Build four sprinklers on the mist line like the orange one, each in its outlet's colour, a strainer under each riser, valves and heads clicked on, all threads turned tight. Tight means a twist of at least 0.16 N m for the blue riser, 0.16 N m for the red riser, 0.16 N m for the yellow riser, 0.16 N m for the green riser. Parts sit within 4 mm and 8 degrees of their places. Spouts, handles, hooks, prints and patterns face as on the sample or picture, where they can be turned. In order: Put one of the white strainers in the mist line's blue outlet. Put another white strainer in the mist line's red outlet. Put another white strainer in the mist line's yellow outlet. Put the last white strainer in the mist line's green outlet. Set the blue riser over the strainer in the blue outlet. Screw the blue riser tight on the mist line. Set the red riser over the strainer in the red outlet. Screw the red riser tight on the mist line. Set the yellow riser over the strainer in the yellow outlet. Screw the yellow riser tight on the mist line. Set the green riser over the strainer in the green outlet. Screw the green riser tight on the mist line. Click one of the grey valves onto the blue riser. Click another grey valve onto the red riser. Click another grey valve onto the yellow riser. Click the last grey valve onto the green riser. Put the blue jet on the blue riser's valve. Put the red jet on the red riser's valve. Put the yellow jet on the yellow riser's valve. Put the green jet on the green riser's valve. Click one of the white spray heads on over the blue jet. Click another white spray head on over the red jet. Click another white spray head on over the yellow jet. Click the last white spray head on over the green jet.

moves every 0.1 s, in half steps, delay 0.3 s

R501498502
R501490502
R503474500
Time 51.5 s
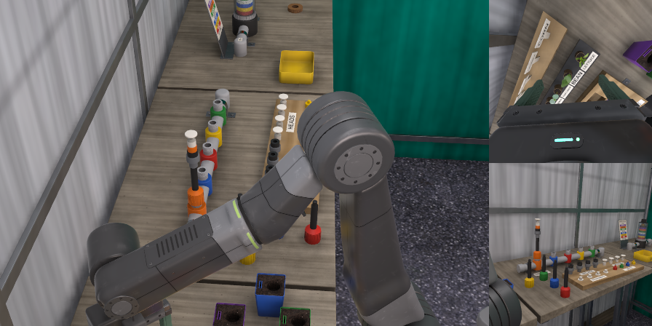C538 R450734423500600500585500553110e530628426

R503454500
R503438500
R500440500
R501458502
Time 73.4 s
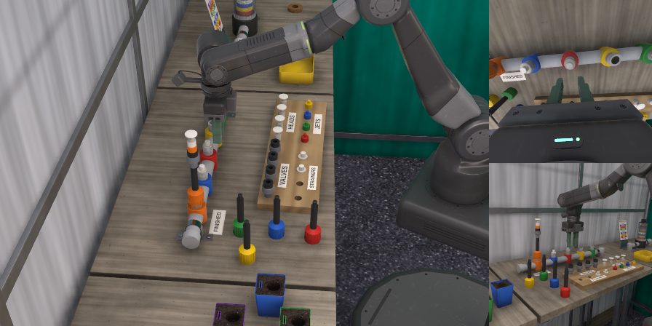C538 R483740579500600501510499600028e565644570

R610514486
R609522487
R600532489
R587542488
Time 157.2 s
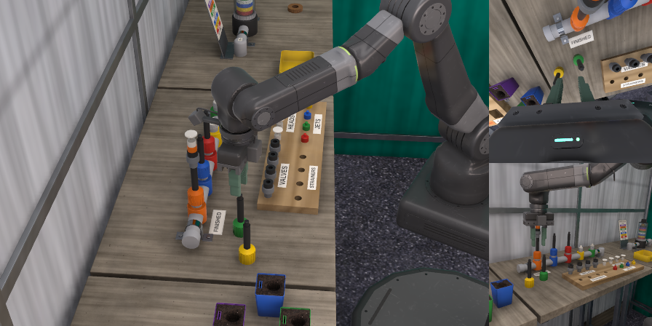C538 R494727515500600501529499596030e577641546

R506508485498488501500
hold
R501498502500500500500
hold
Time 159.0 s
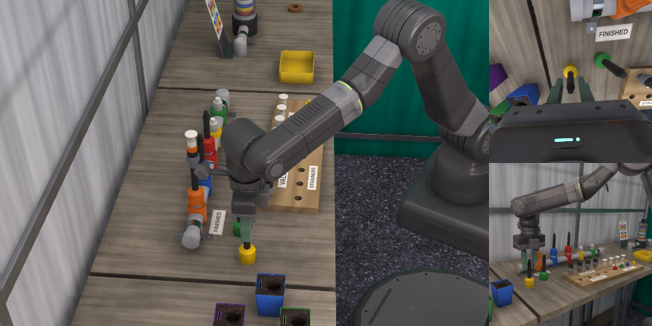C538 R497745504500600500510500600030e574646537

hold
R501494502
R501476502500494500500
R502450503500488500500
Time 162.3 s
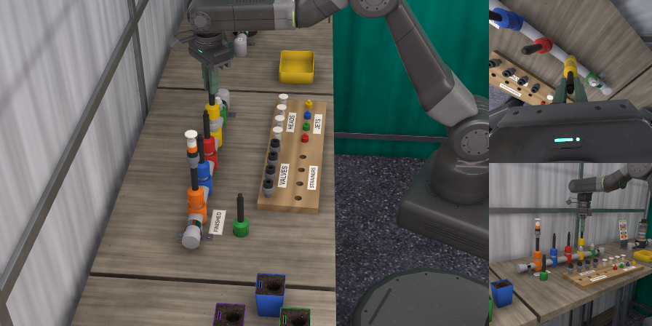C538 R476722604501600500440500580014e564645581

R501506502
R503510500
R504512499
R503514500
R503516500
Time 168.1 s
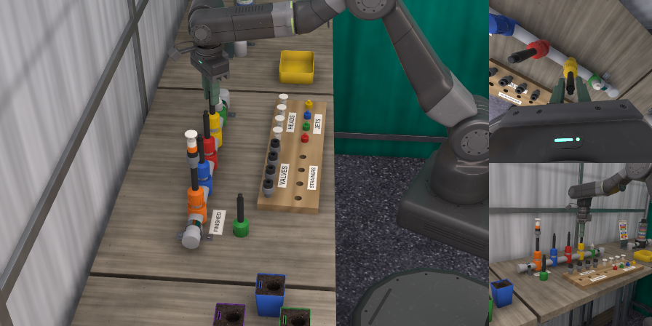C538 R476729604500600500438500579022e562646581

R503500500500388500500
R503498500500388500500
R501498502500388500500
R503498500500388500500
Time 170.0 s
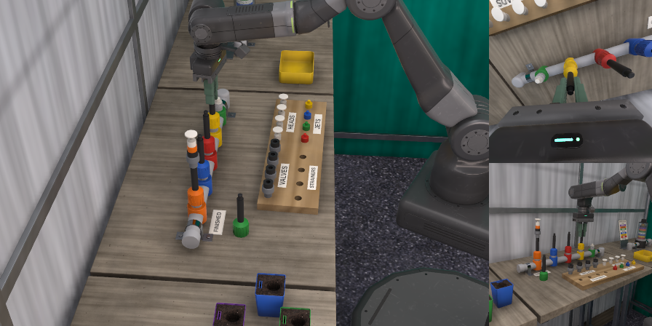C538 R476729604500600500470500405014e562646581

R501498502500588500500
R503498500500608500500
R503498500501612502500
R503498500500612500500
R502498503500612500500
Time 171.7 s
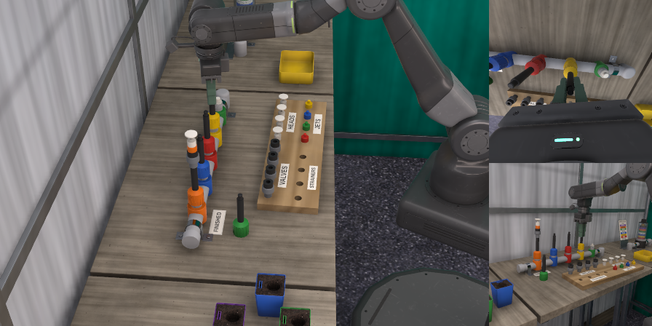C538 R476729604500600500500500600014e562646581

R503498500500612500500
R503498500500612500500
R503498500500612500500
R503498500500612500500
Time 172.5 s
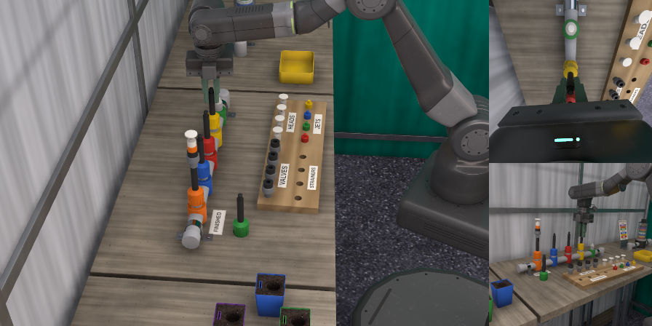C538 R476730604500600500600500490014e562646581

R503498500500612500500
R503498500500604500500
R503498500500566500500
hold
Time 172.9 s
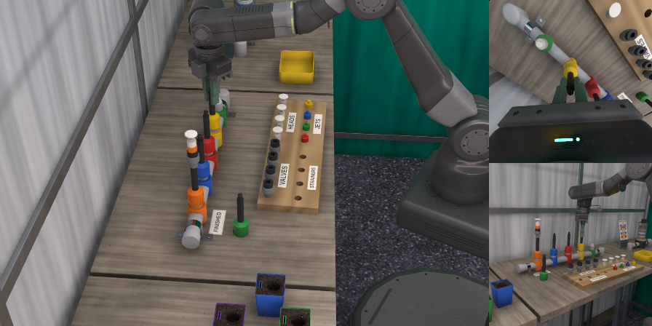C538 R476730604500600500559500420014e562646581

hold
hold
R503498500500500500510
R503498500500500500508
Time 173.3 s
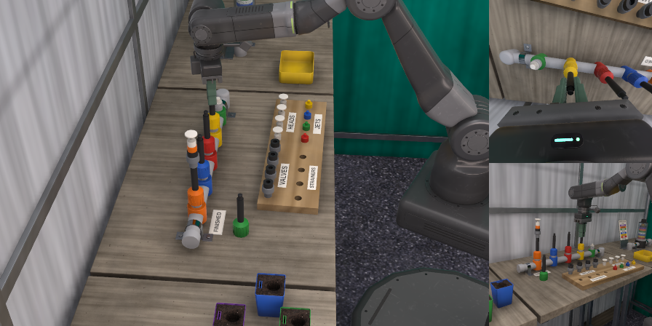C538 R476730604500600500514500401014e562646581

hold
hold
hold
hold
R503498500500476500500
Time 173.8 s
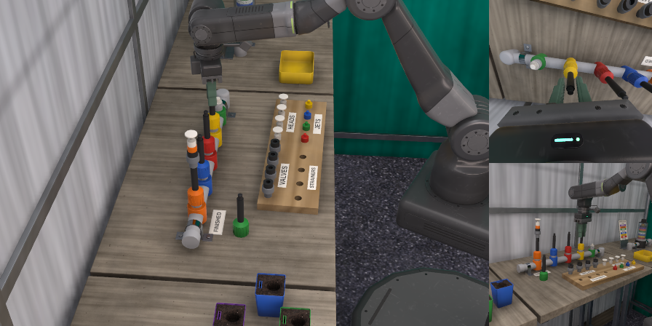C538 R476730604500600500514500401022e562646581

R503498500500432500500
R503498500498400501500
R503498500498388501500
R501498502500388500500
R503498500500388500500
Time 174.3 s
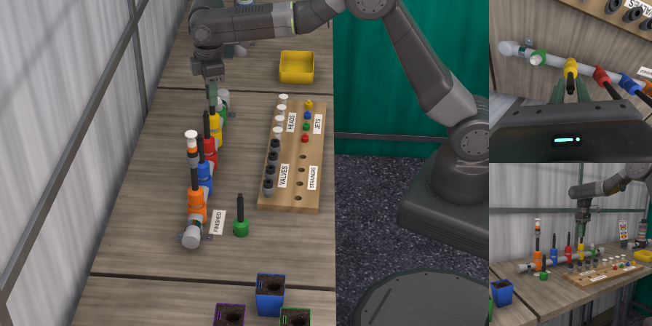C538 R476730604500600500536500407022e562646581

R503500500500388500500
R503498500500388500500
R503498500500388500500
R503498500500388500500
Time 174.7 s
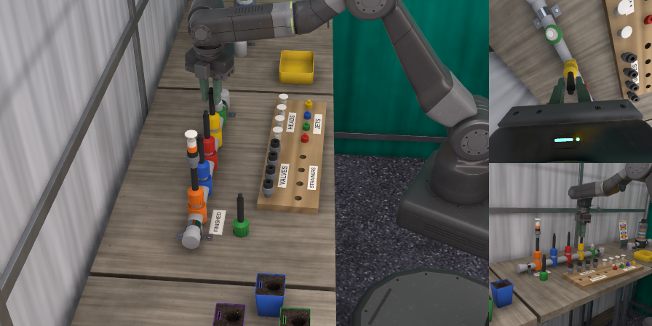C538 R476730604500600500593500464022e562646581

R503498500500388500500
R503498500500388500500
R503498500500388500500
R503498500500388500500
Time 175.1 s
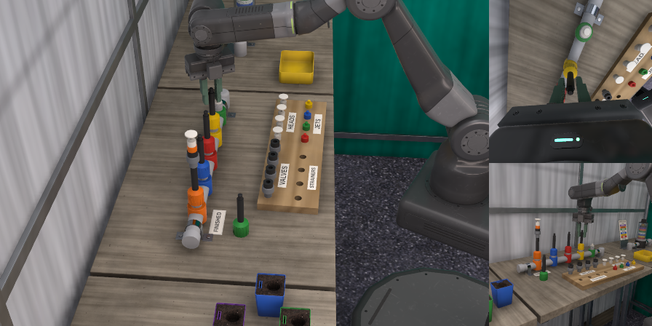C538 R476730604500600500589500545022e562646581

R503498500500388500500
R503498500500388500500
R503498500500388500500
R503498500500388500500
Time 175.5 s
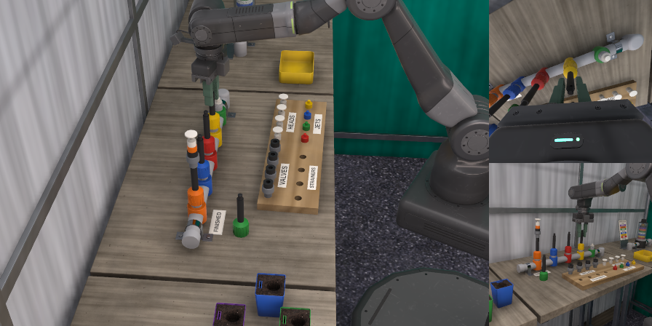C538 R476730604500600500527500596022e562646581

R501498502500388500500
R502498503500388500500
R504498502500390500500
R503498500500390500500
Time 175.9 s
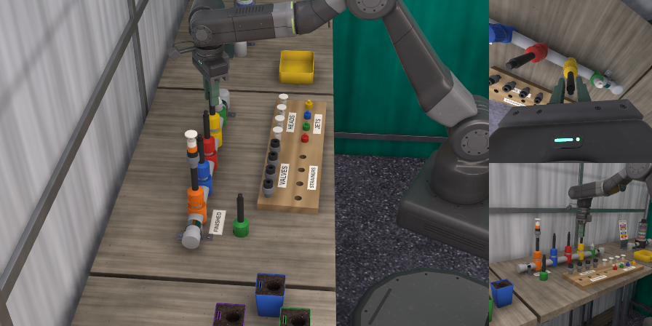C538 R476730604500600500446500584022e562646581

R502498499500388500500
R503498500500388500500
R503498500500388500500
R503498500500388500500
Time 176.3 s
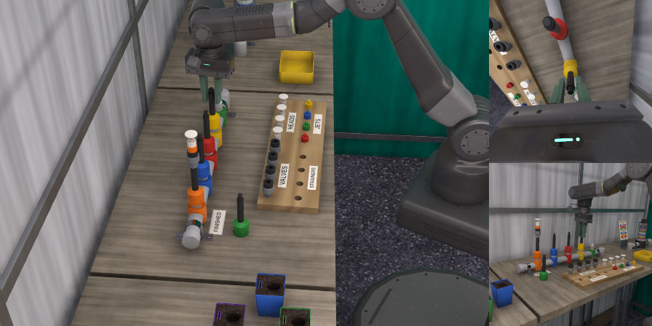C538 R476730605500600500402500517022e562646581

R503498500500388500500
R503498500500388500500
R503498500500412500500
R503498500498458501500
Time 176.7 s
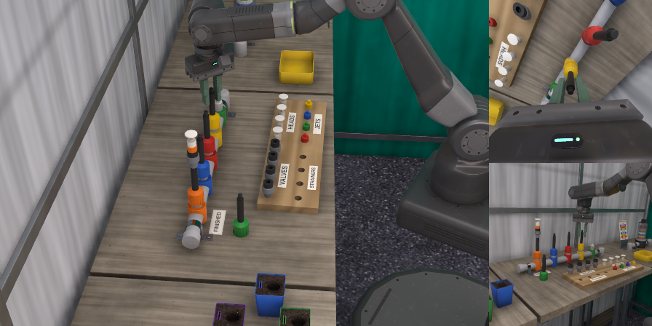C538 R476730604500600500421500438022e562646581

R503498500498490501500
hold
R503498500500500500500
hold
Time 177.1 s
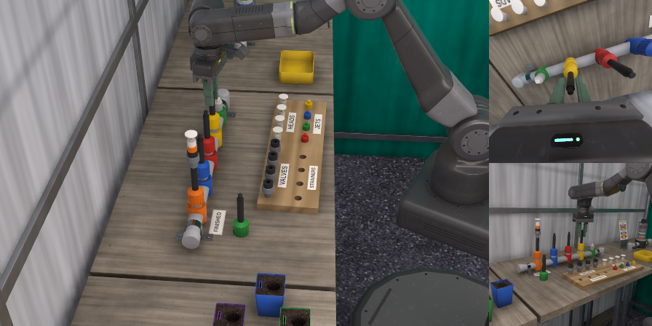C538 R476730604500600500470500405022e562646581

R503498500500500500486
hold
hold
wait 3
R503500500500526500500
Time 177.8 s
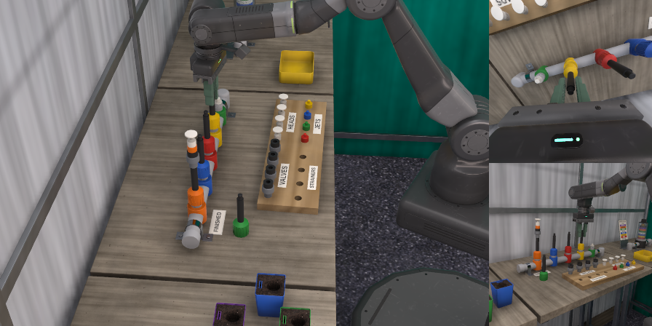C538 R476730604500600500471500404014e562646581

R503500500500570500500
R503500500500600500500
R503500500500610500500
R503500500500612500500
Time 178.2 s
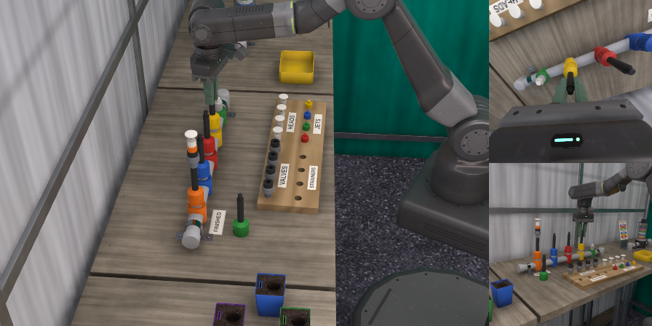C538 R476730604500600500457500410014e562646581

R503500500500612500500
R504500502500612500500
R504500502500612500500
R504500502500612500500
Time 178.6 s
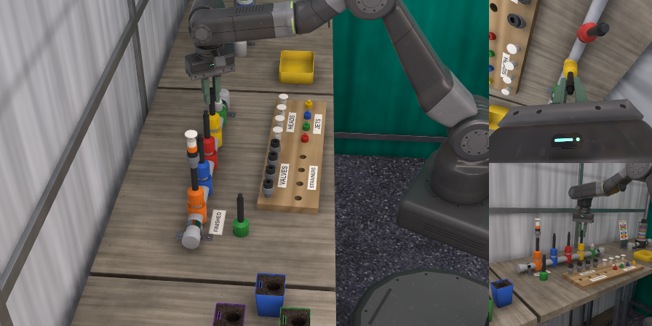C538 R476730604500600500405500469014e562646581

R504500502500612500500
R504500502500612500500
R504500502500612500500
R504500502500612500500
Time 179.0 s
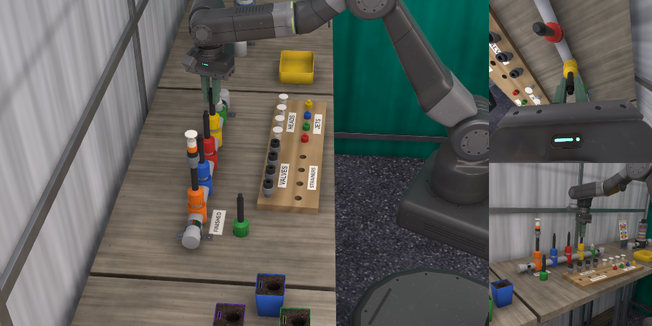C538 R476730604500600500413500550014e562646581

R504500502500612500500
R503500500500612500500
R503500500500614500500
R504500502500614500500
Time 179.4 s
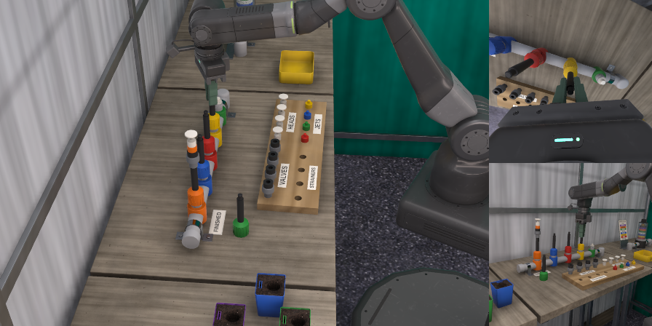C538 R476730604500600500479500598014e562646581

R504500502500612500500
R504500502500612500500
R503500500500612500500
R503500500500612500500
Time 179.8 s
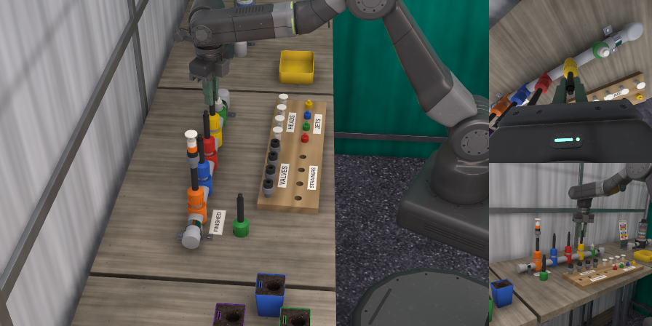C538 R476730604500600500559500581014e562646581

R503500500500612500500
R503500500500612500500
R503500500500612500500
R503500500500612500500
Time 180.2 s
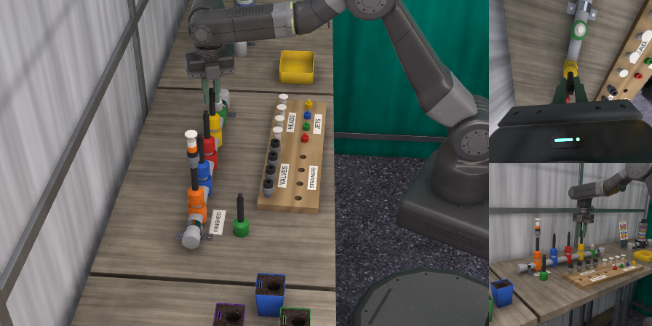C538 R476730604500600500599500511014e562646581

R503500500500612500500
R503500500500612500500
R503500500500612500500
R503500500500588500500
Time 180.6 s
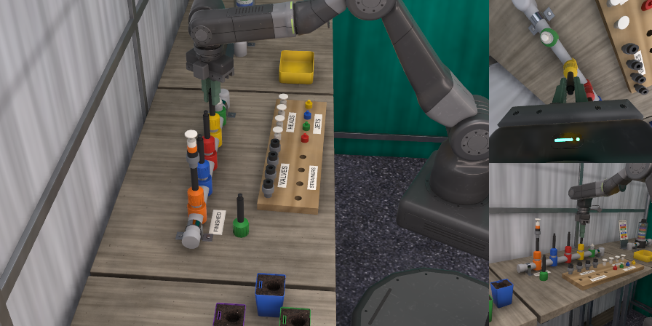C538 R476730604500600500575500434014e562646581

R503500500500544500500
hold
hold
R503500500500498500510
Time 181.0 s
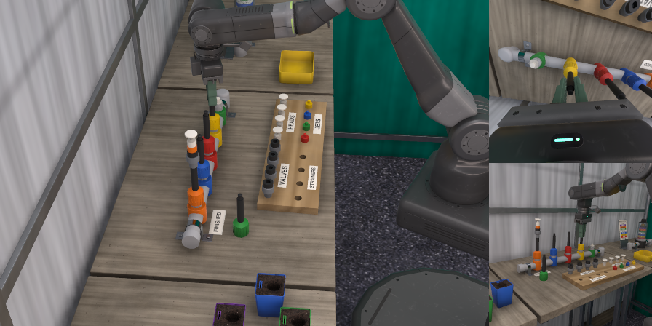C538 R476730604500600500515500401014e562646581

R503500500500498500508
hold
hold
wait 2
R503496500500492500500
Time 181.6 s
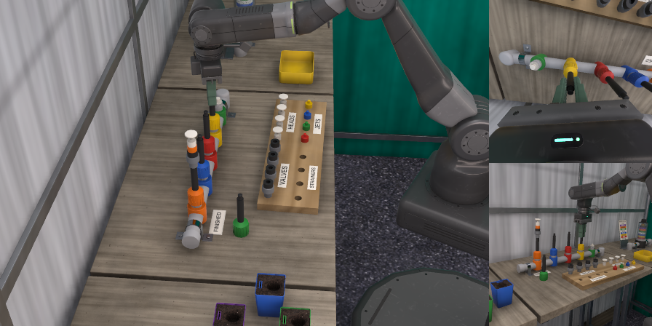C538 R476730604500600500513500401021e562646581

R503496500500454500500
R503498500500412500500
R503498500500392500500
R503498500498388501500
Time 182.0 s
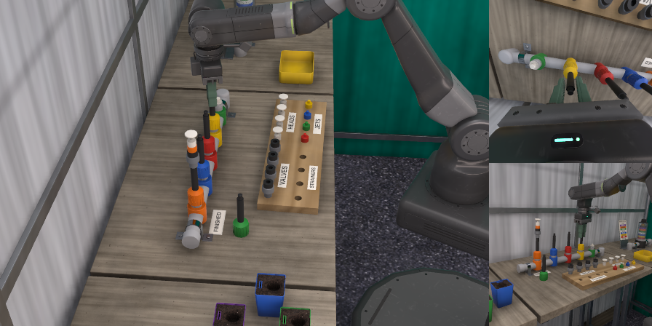C538 R476730604500600500519500402022e562647581

R503498500498388501500
R501498502500388500500
R501498502500388500500
R503498500500388500500
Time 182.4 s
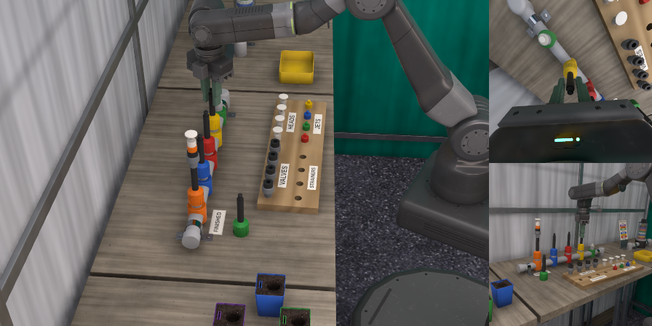C538 R476730604500600500584500445022e562646581

R504498502500388500500
R503498500500388500500
R503498500500388500500
R503498500500388500500
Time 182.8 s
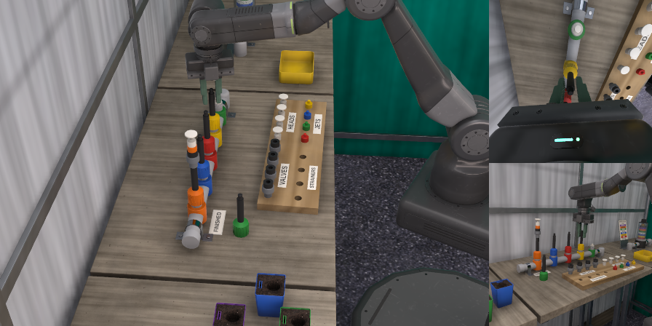C538 R476730604500600500597500525022e562647581

R503498500500388500500
R503498500500388500500
R503498500500388500500
R503498500500388500500
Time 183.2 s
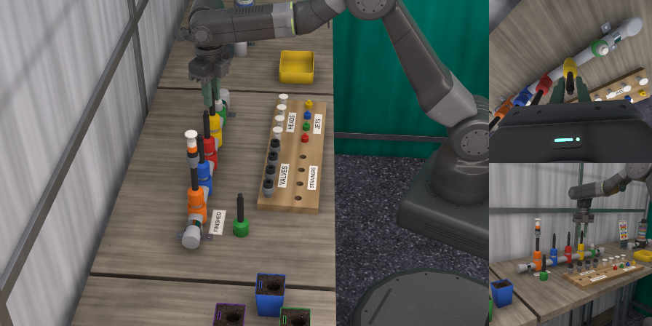C538 R476730605500600500546500589022e562646581

R503498500500388500500
R503498500500388500500
R503498500500388500500
R503498500500388500500
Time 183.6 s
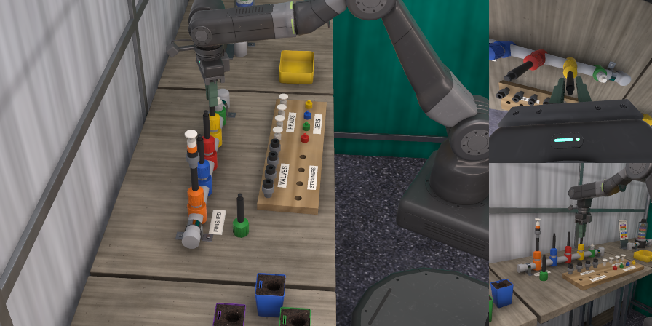C538 R476730604500600500465500594022e562646581

R503498500500388500500
R503498500500388500500
R503498500500388500500
R503498500500388500500
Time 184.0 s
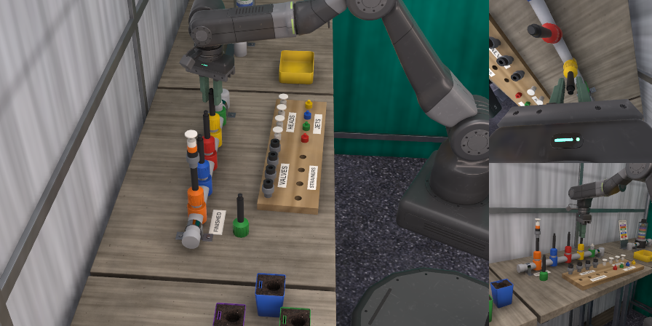C538 R476730604500600500407500537022e562646581

R503498500500388500500
R503498500500390500500
R501498502498390501500
R501498502498396501500
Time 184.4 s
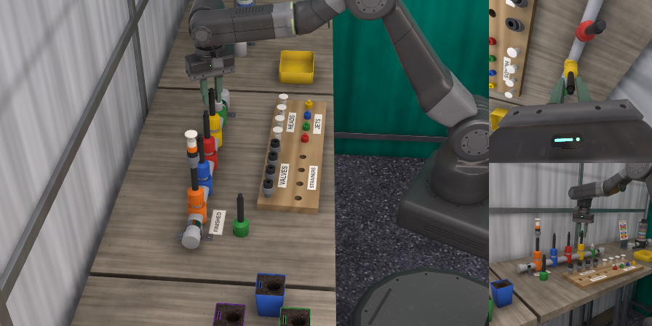C538 R476730604500600500410500456022e562646581

R503500500500434500500
R503500500500476500500
R503498500500496500500
hold
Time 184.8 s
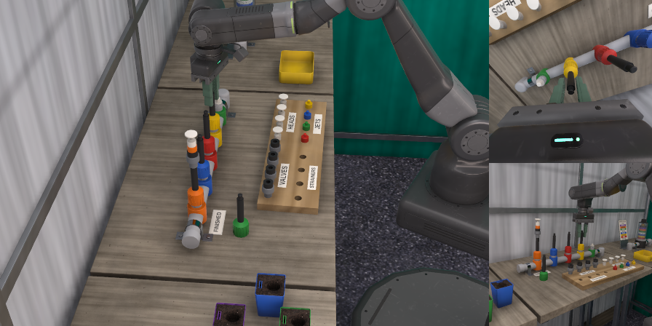C538 R476730605500600500466500406022e562646581

R503498500500500500486
hold
hold
hold
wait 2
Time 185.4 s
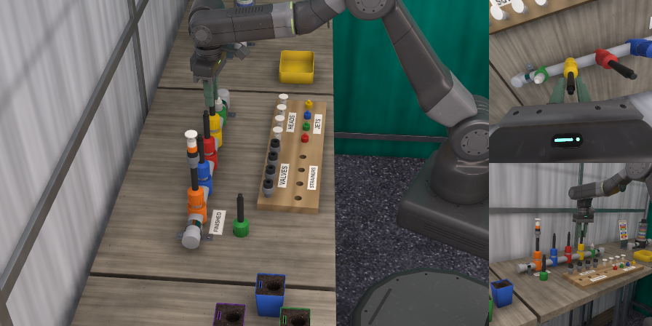C538 R476730605500600500471500404022e562646581

R503498500500508500500
R503498500500546500500
R503498500500586500500
R503498500500604500500
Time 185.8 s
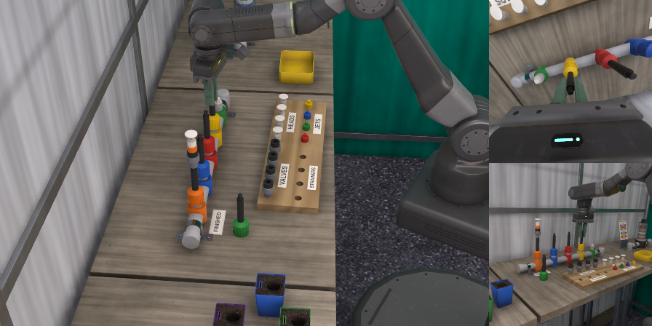C538 R476730604500600500470500405014e562646581

R503498500500606500500
R503498500500608500500
R503498500500608500500
R503498500500608500500
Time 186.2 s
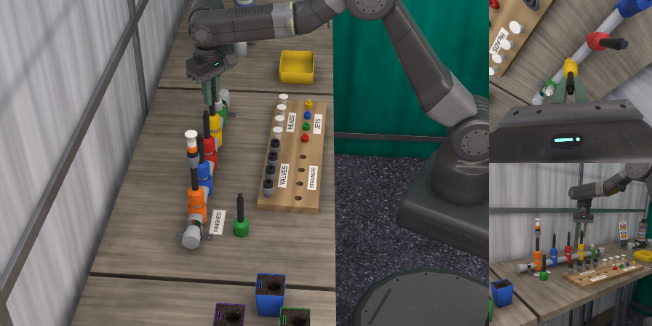C538 R476730604500600500420500440014e562646581

R503498500500608500500
R503498500500610500500
R503498500500610500500
R503498500500608500500
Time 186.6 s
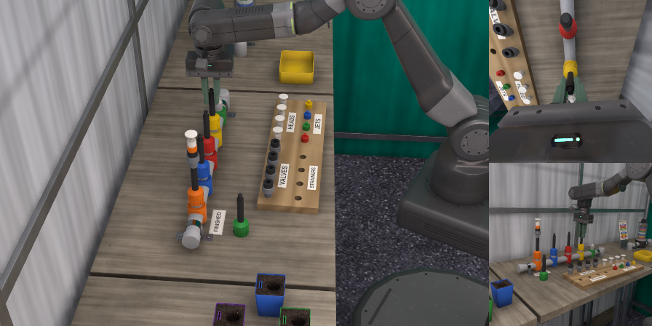C538 R476730604500600500401500516014e562646581

R503498500500608500500
R503498500500608500500
R503498500500608500500
R503498500500608500500
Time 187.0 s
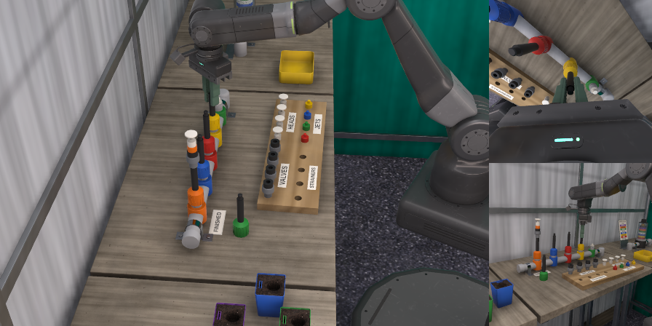C538 R476730604500600500444500583014e562646581

R503498500500608500500
R503498500500608500500
R503498500500610500500
R503498500500610500500
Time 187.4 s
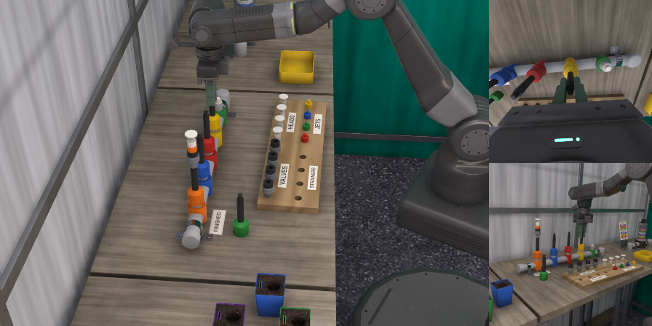C538 R476731604500600500520500598014e562646581

R503498500500608500500
R503498500500594500500
R504498502500572500500
R504498502500542500500
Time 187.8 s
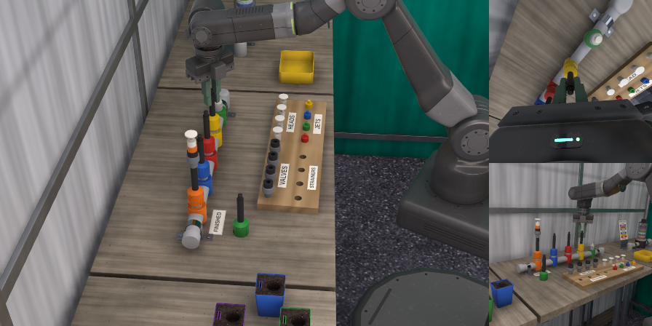C538 R476731604500600500584500553014e562646581

hold
R503498500
hold
R503498500500502500516
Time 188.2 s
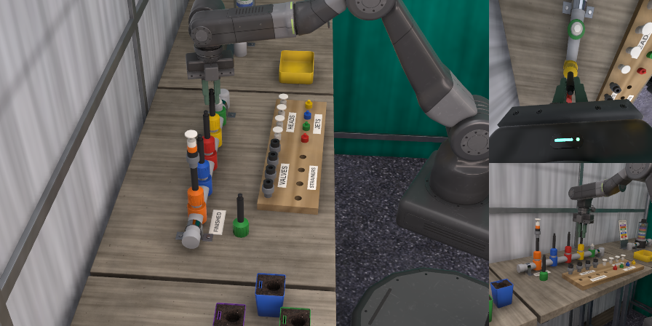C538 R476731604500600500599500513014e562646581

hold
hold
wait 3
R503496500
R503484500
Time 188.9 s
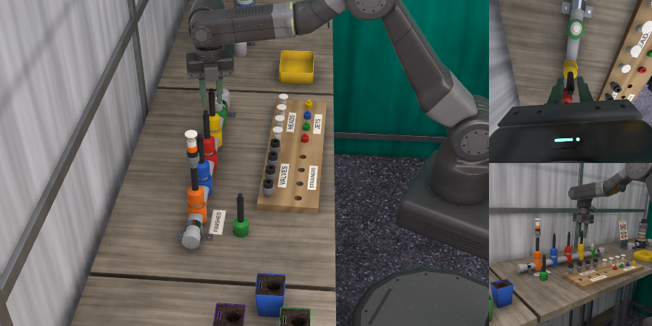C538 R476731604500600500599500512030e562646581

R503466500500498500500
R503440500500494500500
R504426495500488500500
R511436471500478500500
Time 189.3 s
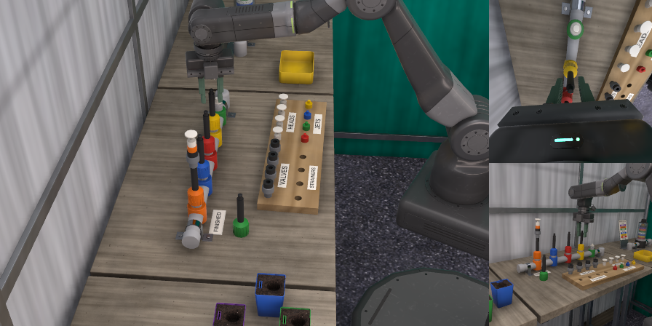C538 R476728604500600500599500512030e562646581

R516456445500468500500
R520478424500464500500
R522496414500462500500
R523504412500462500500
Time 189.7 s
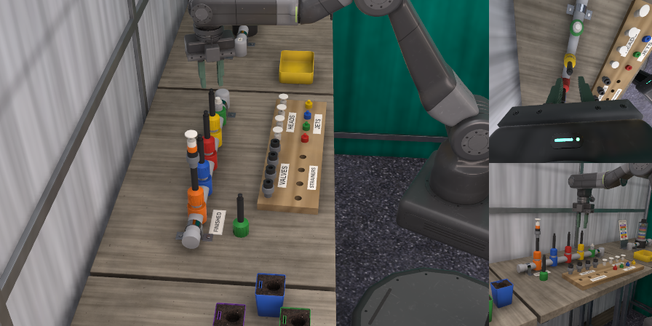C538 R477715600500600500597500524030e565644580

R523504412500464500500
R523502412500464500500
R524504413498464501500
R522508414498464501500
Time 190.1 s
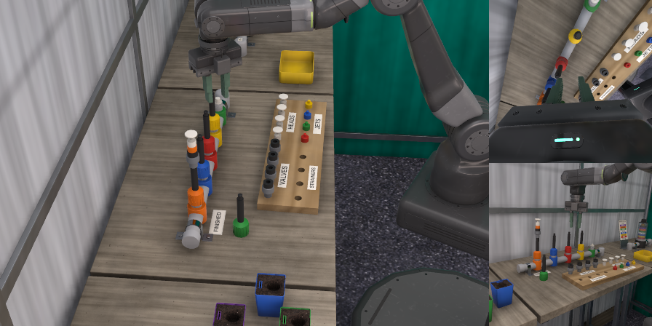C538 R481715582500600501586500550030e571640572

R522510414499464498500
R522514414499464498500
R524522416500464500500
R522528417498464501500
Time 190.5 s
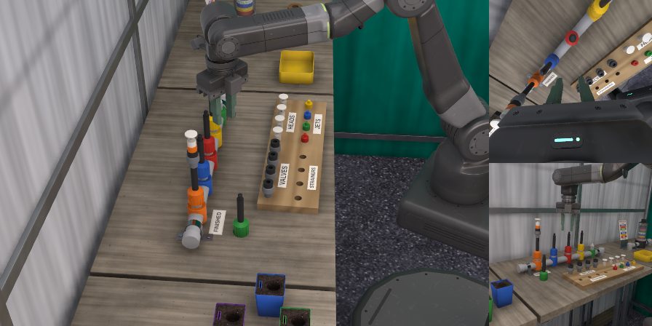C538 R485716563500600500570500572030e576638565

R521532419498464501500
R520538424500464500500
R519542427500462500500
R518540435500462500500
